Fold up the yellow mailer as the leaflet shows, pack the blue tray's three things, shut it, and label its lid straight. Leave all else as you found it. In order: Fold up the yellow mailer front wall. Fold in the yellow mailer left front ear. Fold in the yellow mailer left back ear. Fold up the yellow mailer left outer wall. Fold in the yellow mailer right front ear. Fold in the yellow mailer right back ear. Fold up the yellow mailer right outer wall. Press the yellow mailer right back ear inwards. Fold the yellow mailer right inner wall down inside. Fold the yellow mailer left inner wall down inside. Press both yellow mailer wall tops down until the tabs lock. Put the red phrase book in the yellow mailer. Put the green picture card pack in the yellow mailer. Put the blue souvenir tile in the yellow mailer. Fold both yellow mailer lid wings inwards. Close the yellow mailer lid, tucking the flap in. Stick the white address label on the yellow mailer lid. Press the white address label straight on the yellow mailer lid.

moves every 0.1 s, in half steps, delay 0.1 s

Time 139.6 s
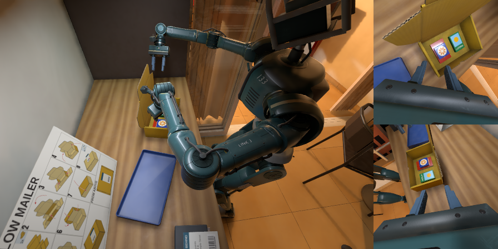C548 R464639475496573432401505511044e541603504 L477646391486591539573483566044e513595300

R490500497498496501500 L501482454514532512500
L502482456514534512500
L501482454514534512500
L494482455517534513500
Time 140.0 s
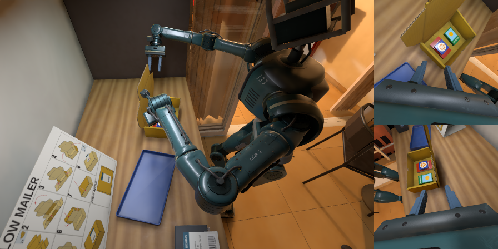C548 R461639474498570429400502505044e535603498 L478642381489585551588484545044e522598288

L485482459517534513500
L471486471514534512500
L460490482514534512500
L455494496515534514500
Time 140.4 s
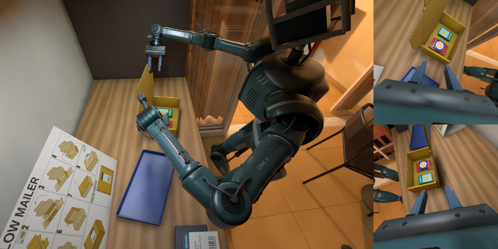C548 R461639474498571429400502505044e535603498 L474638372496578563597489519044e527601282

L449498505515530514500e471512534
L434498511510522510500e458508551
L426500515506512505500e454502559
L450502510
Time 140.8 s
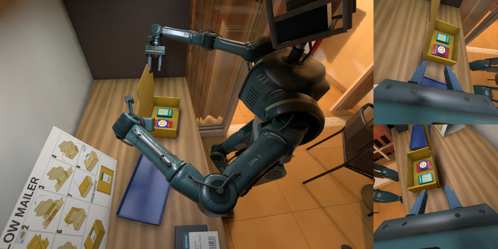C548 R461639474498571429400502505044e536602498 L462637372504571570600497497044e521604290

L478498504
hold
L500500500498500501500
hold
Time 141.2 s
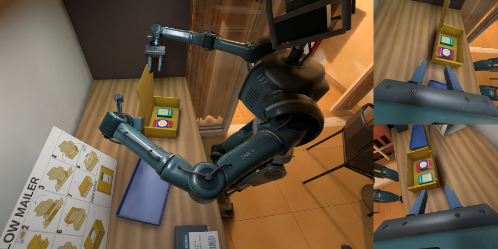C548 R461639474498571429400502505044e536603498 L455638374505570571600498495044e516604296

hold
R500500500
hold
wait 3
R499520481 L501524522
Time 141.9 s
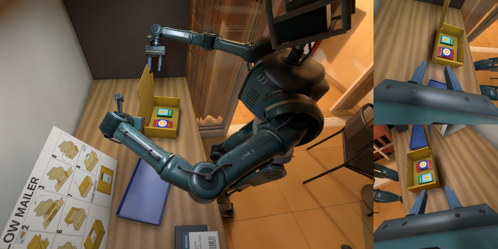C548 R461639474498571429400502505044e535603498 L455638374505571570600498495044e516604296

R496538461 L500548544
R494546455e498520497 L500556554
R494542458e495514494 L500550550500498497500
R497526472500500500500 L501532532
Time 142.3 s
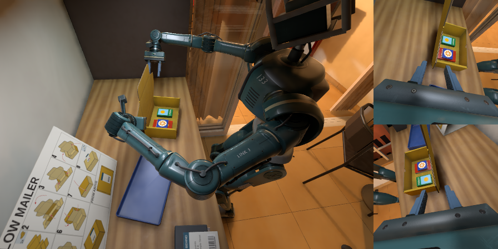C548 R460646467498571429400503505044e536606497 L455646381505571570600498495044e514607300

hold
hold
R500498503500500500492 L499498498501500502492
R498500501
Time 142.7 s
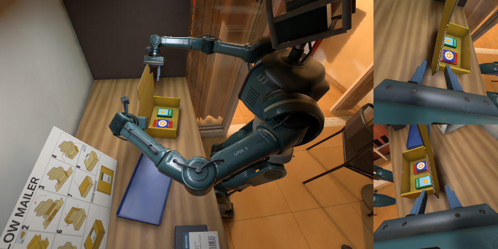C548 R460649464498571429400503505044e535607497 L456650385506571571600497495044e513609302

R500500500500500500492 L500500500
L500500500500500500492
R500500500500500500492
L500500500500500500492
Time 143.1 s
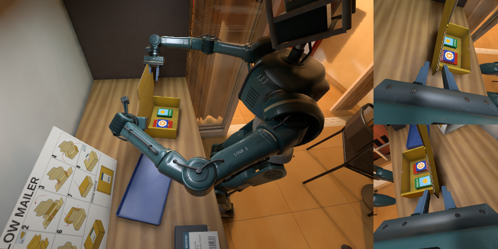C548 R460649464498571429400503505030e535607497 L455650385505570571600497495028e513609302

R500500500500500500492
L500500500500500500492
R500500500500500500494
L500500500500500500495
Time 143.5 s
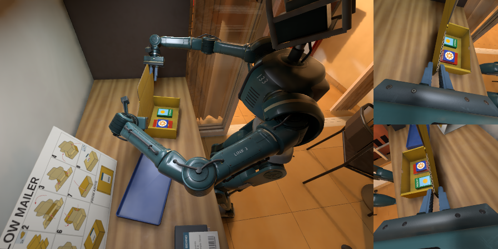C548 R460649464498571429400503505014e535607497 L455650385505570571600497495012e513609302

R500500500500500500497
L502500499500500500497
hold
L500500500
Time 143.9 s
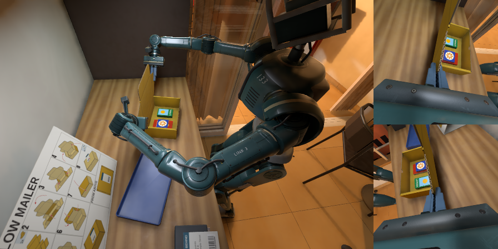C548 R459649464498571429400503505002e535607497 L456650385505570571600498495003e514609302

R500500500500500500497 L500500500499500498500
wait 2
R506500501500516500500 L507500500499484498500
R512498499502532499500 L513500500497468500500
R516498498503538500500 L516500501497462500500
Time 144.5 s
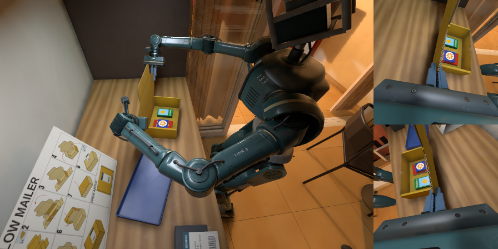C548 R460649464495571430401503510002e537608499 L456650385502570571600497500002e515609300

R515498497503538500500 L514502502498462497500
R514498495500538500500 L514502502498462497500
R514500495500538500500 L514502502496462498500
R514498492502538499500 L514504505496460498500e507470485
